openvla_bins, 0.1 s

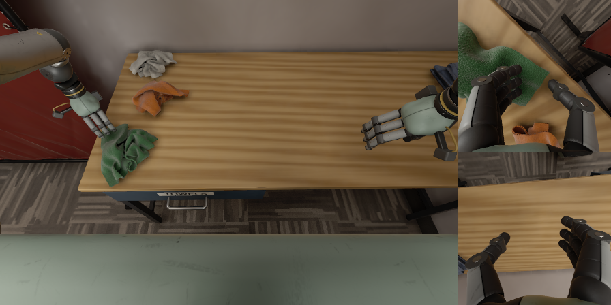R 403 -38 512, -1 32 95, -100 1 -1, 86, tips 0 -53 145, 23 51 146, 0 51 147, -23 51 147. L -465 -95 762, 14 63 76, -59 -56 57, 44, tips 0 32 145, 23 -30 147, 0 -30 147, -23 -30 147. Base. Head 0 60. Camera 1427, 0 -49 -87

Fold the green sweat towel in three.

128 128 128 128 128 128 173 128 128 128 128 128 128 128 128 128 128 128 128 128 128 128 128 128 128 89 128 128 128 128 128 128 128 128 128 128 128 128 128 128 128 128 128
